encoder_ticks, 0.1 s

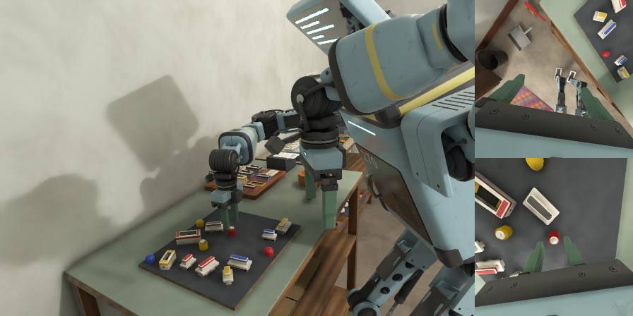R joints 108 22 -94 85 -96 83 -81, 534 -84 57, 0 0 -100, -57 -82 0, 38. L joints 8 133 32 133 126 -69 55, 345 259 267, 0 0 -100, 0 -100 0, 110. Torso joints 419. Base. Camera 488 774 539, 1 -95 -30, -100 2 -9
3272,2294,982,3020,951,2991,1127,38,2133,3557,2412,3563,3479,1266,2676,110,419,0,0,2048

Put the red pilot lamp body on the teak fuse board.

3260,2292,976,3017,940,2979,1127,38,2133,3557,2412,3563,3479,1266,2676,110,419,0,0,2048
